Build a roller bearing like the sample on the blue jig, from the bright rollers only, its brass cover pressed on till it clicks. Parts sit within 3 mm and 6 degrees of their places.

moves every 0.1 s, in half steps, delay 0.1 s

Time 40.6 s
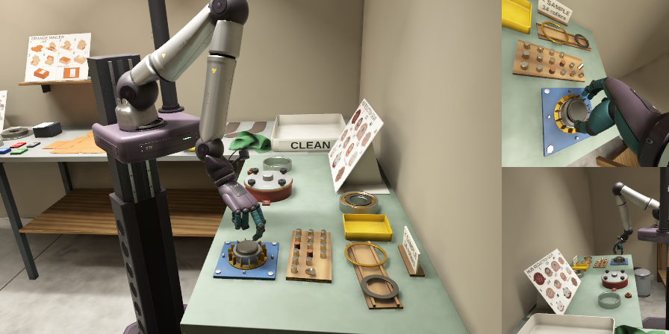C521 R496624471496600501573504432052t515516624i524582625m506583625r490541566l479539560e490487507

R591492607506484509500t500503500i500490500m500488500
R589494608506484509500t500502500i500495500m500495500
R587496608504484510500t500499500i499500500m500501500
R582496613503484509500t500505499i500499500m500499500l500500499
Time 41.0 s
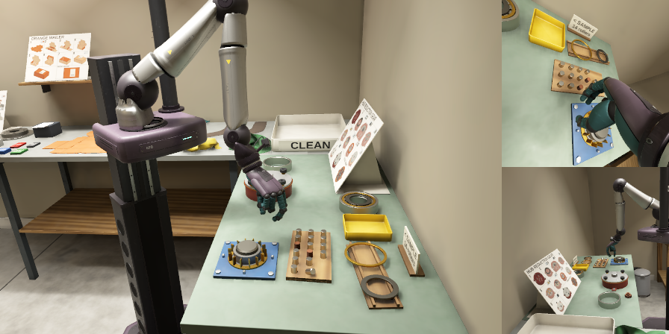C521 R512622490490599503579509440031t515524624i524569625m506570625r490541566l479539560e489484525

R579496615503484509500t500502500m500497500
R574498618504484507500t500503500m500498500
R571498618506482509500t500498500i500501500
R567498622504482510500t500499500i500499500m500499500l500500501
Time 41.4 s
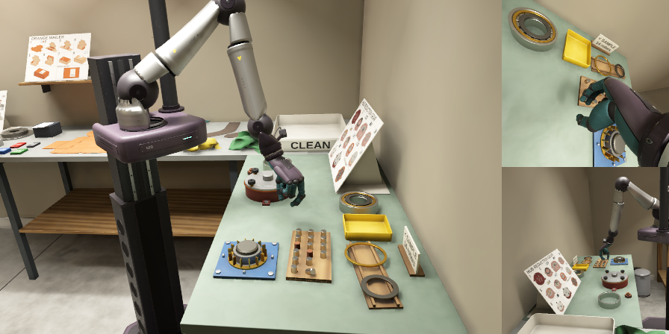C521 R526622510485599504584515448027t515526624i524568625m506568625r490541566l478539559e487485543

R562500624504482510500i500499500m500499500
R555502628504482510500i500499500
R550502631506482509500
R542502632504482510500
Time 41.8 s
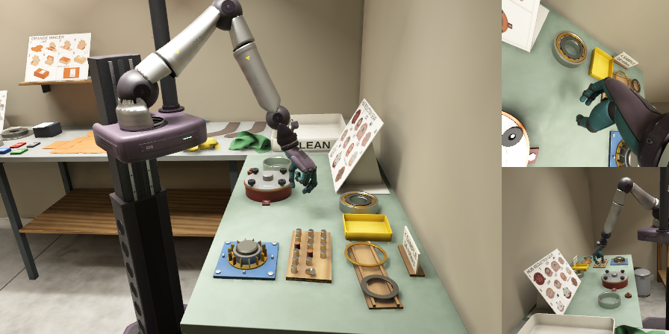C521 R538622532478597504588522458027t515525624i524567625m506568625r490541566l478539560e484489557

R537502635504482510500
R528504637504480510500
R521504639506480509500
R513506639506480509500
